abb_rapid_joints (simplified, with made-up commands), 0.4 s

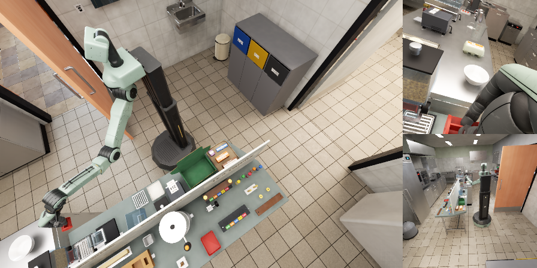R joints -28 57 71 -22 -90 50, 815 325 355, 15 23 -96, 91 -41 4, 0, tips 20 47 148, 23 63 150, 8 54 76, -13 52 67. Torso joints 662. Base. Camera 167 831 1353, -26 -33 -91, -73 68 -4
MoveAbsJ [-27.7,57.0,70.6,-21.5,-90.2,49.8], v10, fine, tool0;
g_MoveTo 0.0;
Set_thumb [20.0,46.6,147.7];
Set_index [22.9,62.8,149.5];
Set_middle [8.0,54.4,75.8];
Set_ring [-13.5,51.5,67.4];
Set_torso [662.2];
Set_base [0.0,0.0,0.0];

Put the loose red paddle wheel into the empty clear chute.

MoveAbsJ [-27.7,57.2,70.8,-21.6,-90.7,49.6], v150, fine, tool0;
Set_thumb [21.0,60.1,143.5];
Set_index [25.5,47.1,142.6];
Set_middle [8.0,54.5,75.8];
Set_ring [-13.5,51.6,67.5];
Set_torso [621.3];
